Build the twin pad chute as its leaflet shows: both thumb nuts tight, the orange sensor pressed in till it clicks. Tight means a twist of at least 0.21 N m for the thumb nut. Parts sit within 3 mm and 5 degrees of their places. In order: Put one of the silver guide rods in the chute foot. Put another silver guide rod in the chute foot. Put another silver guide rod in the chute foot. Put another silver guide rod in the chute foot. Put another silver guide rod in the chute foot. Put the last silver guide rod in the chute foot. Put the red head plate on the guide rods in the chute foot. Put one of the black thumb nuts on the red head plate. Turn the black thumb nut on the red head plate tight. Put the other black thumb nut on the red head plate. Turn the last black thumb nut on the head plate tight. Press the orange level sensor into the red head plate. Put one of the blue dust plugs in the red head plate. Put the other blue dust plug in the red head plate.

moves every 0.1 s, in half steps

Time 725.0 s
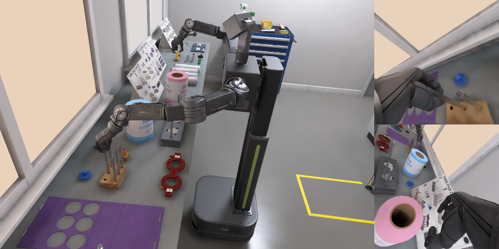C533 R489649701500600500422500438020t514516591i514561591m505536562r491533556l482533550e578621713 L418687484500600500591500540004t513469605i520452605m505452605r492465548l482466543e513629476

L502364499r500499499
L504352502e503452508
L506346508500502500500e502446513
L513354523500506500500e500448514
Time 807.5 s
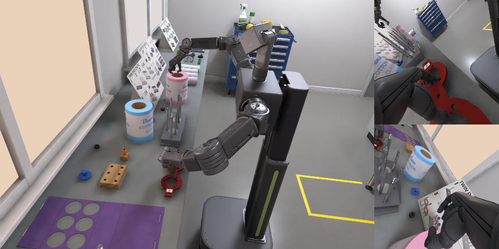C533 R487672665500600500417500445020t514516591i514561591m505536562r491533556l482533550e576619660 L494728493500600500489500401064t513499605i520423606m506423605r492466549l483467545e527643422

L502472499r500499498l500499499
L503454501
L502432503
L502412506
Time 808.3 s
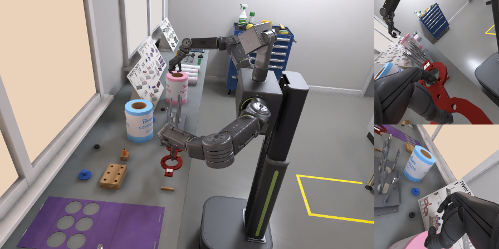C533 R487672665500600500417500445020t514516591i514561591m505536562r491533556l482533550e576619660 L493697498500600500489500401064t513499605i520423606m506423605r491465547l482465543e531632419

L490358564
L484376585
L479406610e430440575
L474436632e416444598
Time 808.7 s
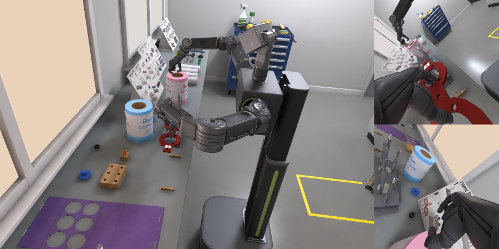C533 R487672665500600500417500445020t514516591i514561591m505536562r491533556l482533550e576619660 L490678513500600499489499401064t513499605i520423606m506423605r491465547l482465543e524623426

L473464647e411456616
L472484653e415470628
L471494656e423480637
L470498654e433490642
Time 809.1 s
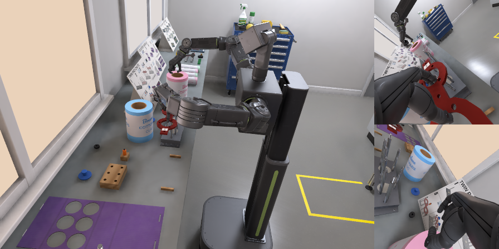C533 R487672666500600500417500445020t514516591i514561591m505536562r491533556l482533550e576619660 L485675539501600499489499401064t513499605i520423606m506423605r491465547l482465543e510616447

L471498656e444500645
L470498654e455510650
L470498654e466518652
L471500651e479524653
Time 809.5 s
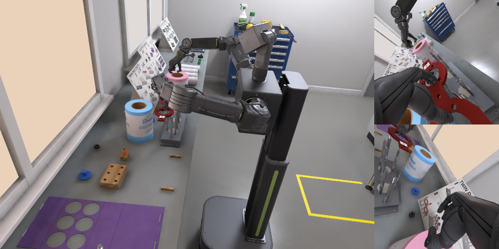C533 R487672666500600500417500445020t514516591i514561591m505536562r491533556l482533550e576619660 L479675566501600499489499401064t513499605i520423606m506423605r491465547l482465543e502616472

L472500643e490530648
L474498627e501534639
L480498607
L484498588
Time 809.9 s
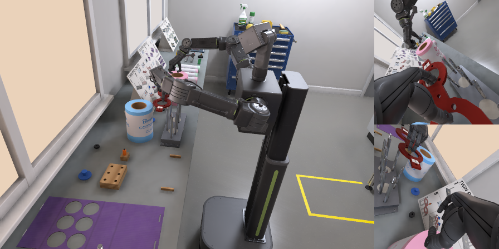C533 R487672666500600500417500445020t514516591i514561591m505536562r491533556l482533550e576619660 L475675588501600499489499401064t513499605i520423606m506423605r491465547l482465543e501621496

L487500564e513540578
L492498542e509536554
L495500522t499483500i500509500r500499500
hold
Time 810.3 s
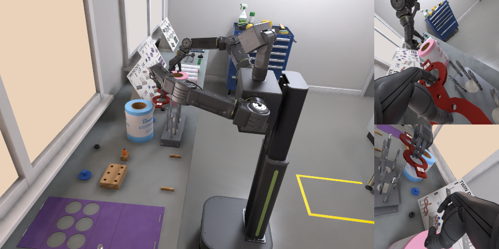C533 R487672666500600500417500445020t514516591i514561591m505536562r491533556l482533550e576619660 L474675596501600500489500401064t513499605i520423605m506423605r491464547l482465543e503627507

hold
L501498497
hold
hold
L509498496
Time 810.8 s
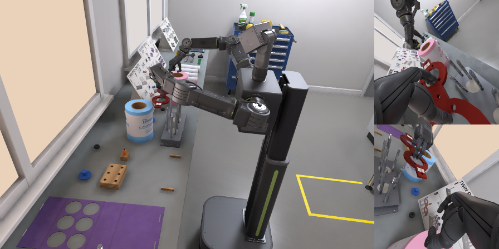C533 R487672666500600500417500445020t514516591i514561591m505536562r491533556l482533550e576619660 L473675596500600500489500401064t512499605i520423605m506423605r491464547l482465543e503627507

L516500495
L529506493e493514483
L542510491t501483500e490518478
L557516489e487524470
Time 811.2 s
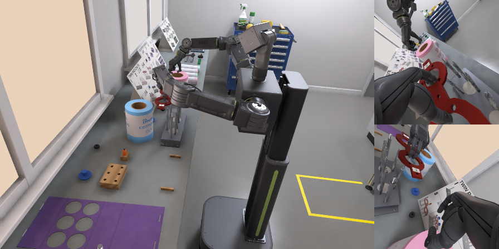C533 R487672666500600500417500445020t514516591i514561591m505536562r491533556l482533550e576619660 L478677595500600500489500401064t512499605i520423605m506423605r491464547l482465543e502628504

L567518489e489522469
L567518489e491520472
L558514490e495508482
L543510493
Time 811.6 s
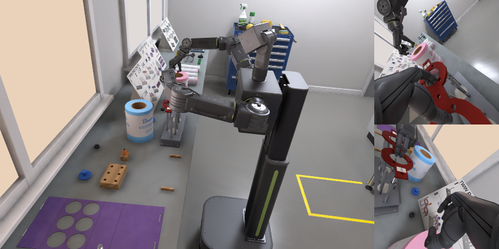C533 R487672665500600500417500445020t514516591i514561591m505536562r491533556l482533550e576619660 L489680594500600500489500401064t513499605i520423605m506423605r491464547l482465543e500631499

L530506495
L517502496
Lt502483500
hold
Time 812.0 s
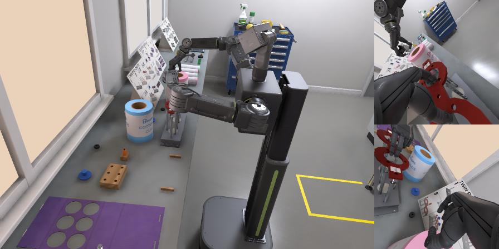C533 R487672666500600500417500445020t514516591i514561591m505536562r491533556l482533550e576619660 L491681594500600500489500401064t513499605i520423605m506423605r491464547l482465543e500630498

hold
hold
L503496498499500503500
L503496498501500504500
L504496499502502506500
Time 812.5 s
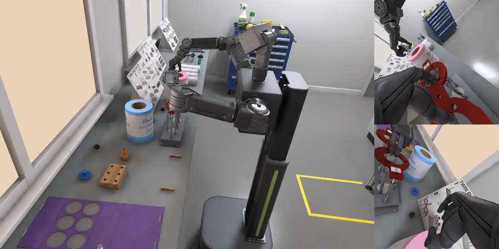C533 R487672666500600500417500445020t514516591i514561591m505536562r491533556l482533550e576619660 L491681594499600500489500401064t514499605i520423605m506423605r491464547l482465543e500630498

L504496499502502506500
hold
hold
hold
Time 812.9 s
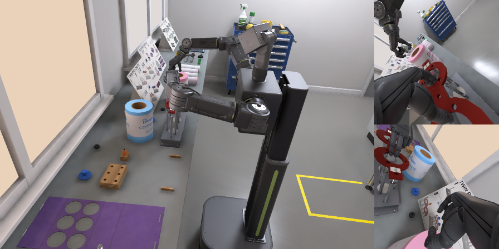C533 R487672666500600500417500445020t514516591i514561591m505536562r491533556l482533550e576619660 L491681594496600500488500401064t514499605i520423605m506423605r491464547l482465543e500629498

L503500498
L502504496t499483500m499509499
L501508497
L501510497
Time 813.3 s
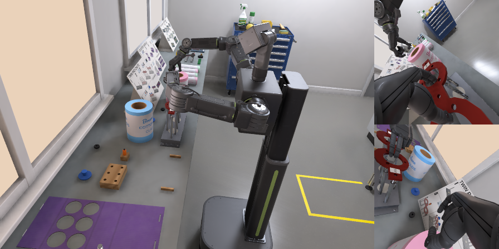C533 R487672666500600500417500445020t514516591i514561591m505536562r491533556l482533550e576619660 L491682594496600500488500401064t513499605i520423605m506423605r491464547l482465543e500630498

L502510499
L503508498
hold
hold
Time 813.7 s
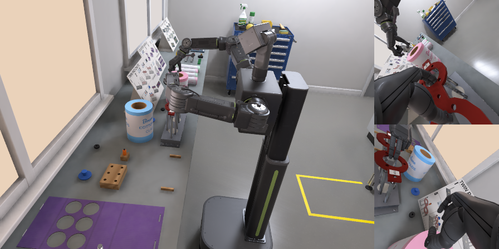C533 R487672666500600500417500445020t514516591i514561591m505536562r491533556l482533550e576619660 L491684594496600500488500401064t513499605i520423605m506423605r491464547l482465543e500631498

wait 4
L502496496
hold
hold
L502498496
L502502496
L502508496
L503512498
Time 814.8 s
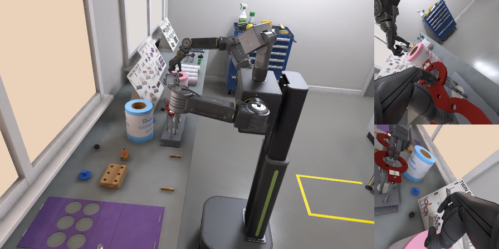C533 R487672666500600500417500445020t514516591i514561591m505536562r491533556l482533550e576619660 L491685594496600500488500401064t513499605i520423605m506423605r491464547l482465543e500631498

L503516498
L502516496
L502512496
L502508496
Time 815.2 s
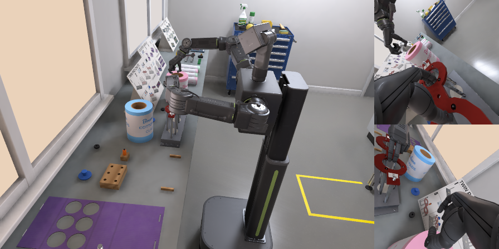C533 R487672666500600500417500445020t514516591i514561591m505536562r491533556l482533550e576619660 L491688594496600500488500401064t513499605i520423605m506423605r491464547l482465543e500633498

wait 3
L503498498t500487501i500507501m499507500
Lt500496500i500502500m500502500
Lt500501500i500499500m500499500
Lt500501500i500499500m500499500
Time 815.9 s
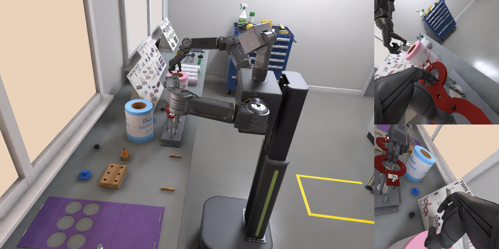C533 R487672665500600500417500445020t514516591i514561591m505536562r491533556l482533550e576619660 L491688594496600500488500401068t513502605i520421605m506421605r491464547l482465543e500634498

Lt500502500i500498500m500498500
Lt500502500i500498500m500498500
Lt500505500i500493500m500493500r500501501l500500501
Lt500505500i500493500m500493500l501502502
Lr500502505l500502504
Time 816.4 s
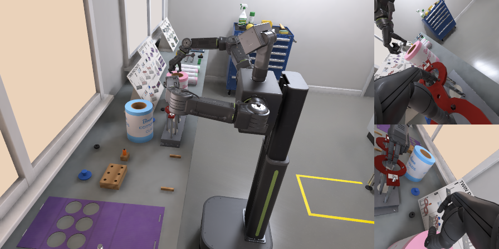C533 R487672665500600500417500445020t514516591i514561591m505536562r491533556l482533550e576619660 L491688594496600500488500401080t513507604i520414605m506415605r491465548l482466544e500634498

Lr500501504l500501503
Lt500501500l500500502
Lr500500502l500500501
Lm499500500l500500501
Lr500500502l500500501
Ll501500501
Lr500500502l501500501
Ll500500501
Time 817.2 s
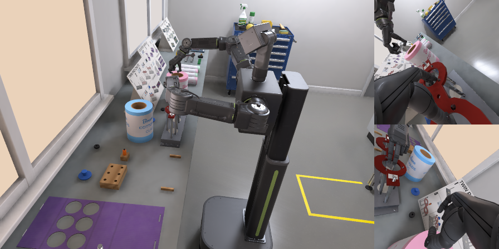C533 R487672665500600500417500445020t514516591i514561591m505536562r491533556l482533550e576619660 L491688594496600500488500401081t513508604i520413605m505414605r492466554l482467548e500634498

L502494496l500500501
L502484496r500500501l500500501
L502464496t500493500i500505500m500506500l501500501
L501442494t500487500i500510500m500511500e503464501
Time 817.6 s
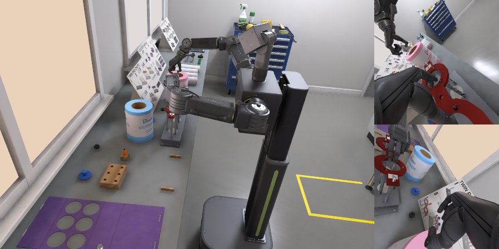C533 R487672665500600500417500445020t514516591i514561591m505536562r491533556l482533550e576619660 L491685594496600501488500401075t513504605i520417606m505417605r492466555l482467549e500633497

L498432479499498503500t500487500i500511500m500512500e501460483
L492436455t500489500i500510500m500512500e498460461
L484454422499496506500i500510500m500510500
L477474388500494507500t500494500i500504500m500505500
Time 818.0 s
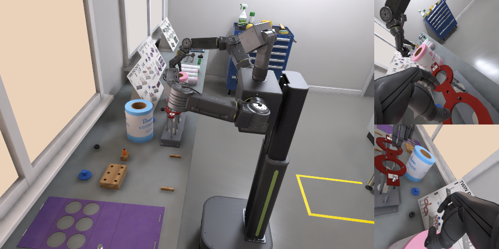C533 R487672666500600500417500445020t514516591i514561591m505536562r491533556l482533550e576619660 L489675585494600500490500401048t513491605i520430606m505431605r492466555l482467550e499625491

L472490363500490507500i500504500m500504500
L468498351500490507500i500501500m500501500e511490364
L468500346498490508500t500493499i500504499m500504499r500500499l500500499e521496361
L468500343498490508500t500499500i500501500m500501500r500501500l500500501e532498364
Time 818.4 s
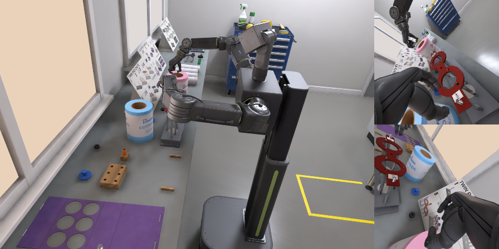C533 R487672665500600500417500445020t514516591i514561591m505536562r491533556l482533550e576619660 L483675561488599500496500400040t513486604i520433605m505434605r492466555l482467549e501623468

L467500342498490508500t500493499i500504499m500504499r500500499l500500499e542506364
L467500342498490508500t500503500i501500500m500499500r500500501l500500501e551510370
L466500340498490508500e560516374
L467502337498490508500e569522380
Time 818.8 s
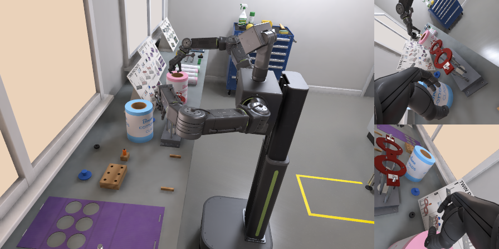C533 R487672665500600500417500445020t514516591i514561591m505536562r491533556l482533550e576619660 L477674534483599500502500400040t513487604i520434605m505434605r492466556l482467550e509625445

L463504328498490508500e578528386
L461506315498490508500i499499500e590530390
L458510302498490508500e595530401
L456514292497490507500e597530414
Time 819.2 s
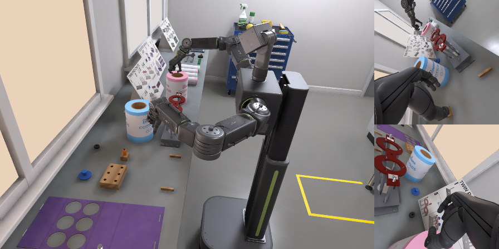C533 R487672665500600500417500445020t514516591i514561591m505536562r491533556l482533550e576619660 L469675503478598499508500400042t513488604i520433605m505434605r492466556l482467550e523630425

L456518292499490506500e589528432
L457520301498492504500
L461520317498492501500
L464522332498494501500
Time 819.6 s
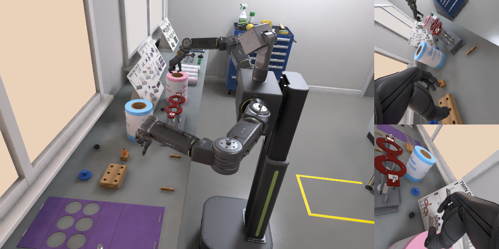C533 R487672665500600500417500445020t514516591i514561591m505536562r491533556l482533550e576619660 L461679470476597498513501401042t513488604i519433605m505434605r492466556l482467550e537634415

L469520355
L474518378498496501500
L480514408
L488510434
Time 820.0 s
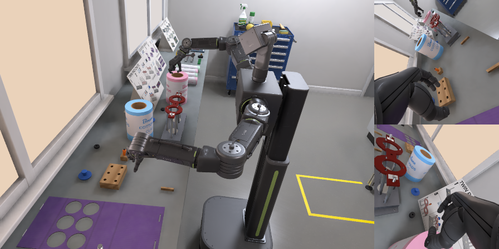C533 R487672665500600500417500445020t514516591i514561591m505536562r491533556l482533550e576619660 L457682451476597498514501401042t513488604i519433605m505434605r492466556l482467550e540637413

L494506461
hold
hold
hold
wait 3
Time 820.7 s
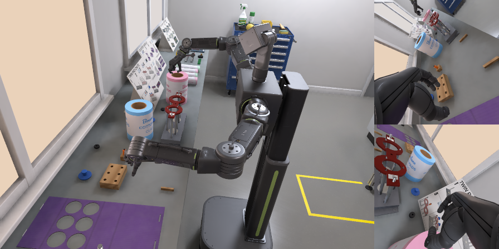C533 R487672665500600500417500445020t514516591i514561591m505536562r491533556l482533550e576619660 L456682447476597497515500401042t513488604i519433605m505434605r492466556l482467550e540637413

hold
L501500502
hold
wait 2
B501500499
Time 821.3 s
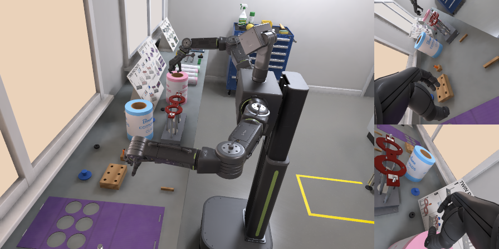C533 R487672665500600500417500445020t514516591i514561591m505536562r491533556l482533550e576619660 L456682447476597497515500401042t513488604i519433605m505434605r492466556l482467550e540637413

B505501492
L502498499 B512502480
B521503465
B529503452
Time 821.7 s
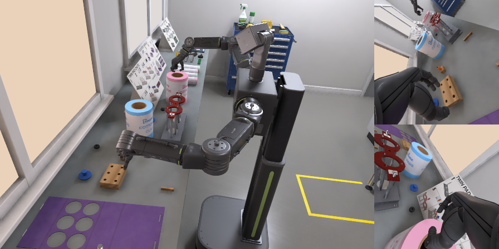C533 R492671673500600500413500451020t514516591i514561591m505536562r491533556l482533550e578619661 L444682458475597499507500400042t513488604i519433605m505434605r492466556l482467550e528637417

B536504441
B541504433
B544504428
B544504427
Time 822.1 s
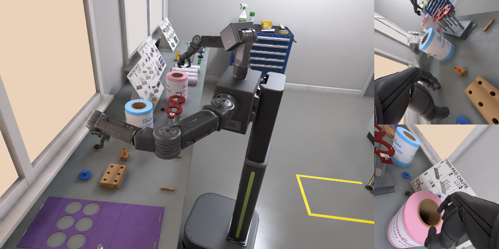C533 R504672693500600500405500470020t514516591i514561591m505536562r491533556l482533550e586619663 L413682492476597504487500401042t513488604i519433605m505434605r492466556l482467550e490637433

B543504428
B540504433
B536503441
B529503452
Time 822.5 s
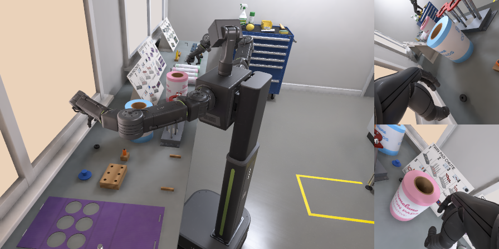C533 R519672709500600500401500489020t514516591i514561591m505536562r491533556l482533550e596619664 L393682529477597508468500405042t513488604i519433605m505434605r492466556l482467550e455637458

B521503465
B512502480
hold
hold
